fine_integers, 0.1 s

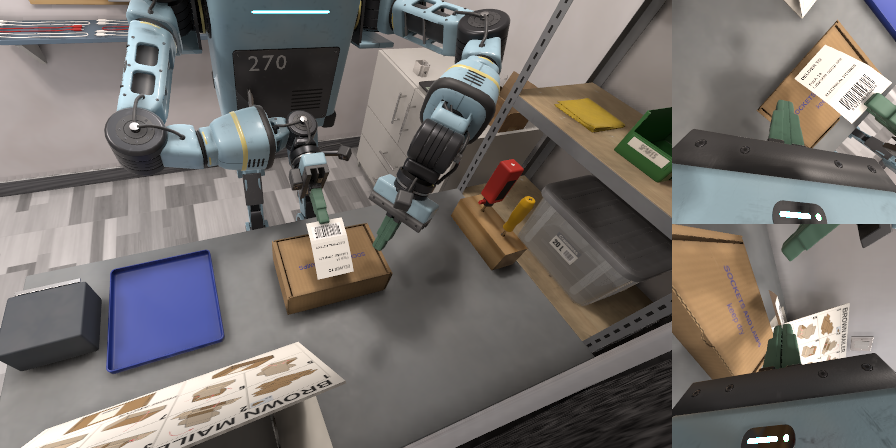R 500 -37 160, 94 -2 -34, 34 -1 94, 0. L 590 51 164, 17 -34 -93, -88 -48 1, 0. Base. Camera 904 -222 673, -57 31 -76, 34 93 12
50015,-3699,16003,14739,14377,10093,12,58997,5089,16392,24964,-14692,4821,0,0,0,0

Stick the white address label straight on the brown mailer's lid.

49434,-3672,13700,14730,14405,10098,23,58916,4240,15799,24966,-14691,4833,93,17,17,1
